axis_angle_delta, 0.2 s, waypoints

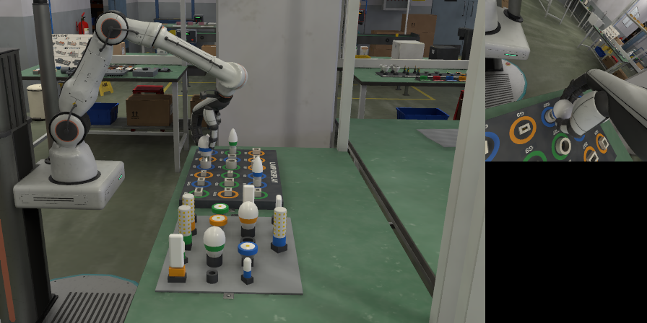R 492 174 122, 0 0 -100, -66 75 0, 47, tips 22 31 176, 34 100 178, 8 100 178, -15 61 80, -31 59 72. Base. Camera 678 -1632 662, -3 95 -32, 100 3 1

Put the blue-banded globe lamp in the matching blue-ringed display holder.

position: 0.0 0.0 -0.6; gripper: 3.2; thumb: 0.1 1.4 -0.2; index: -0.1 -0.6 -0.1; middle: 0.0 -0.7 -0.2; ring: 0.0 0.0 -0.1; little: 0.1 0.0 0.0
base: 0.0 0.0 0.0
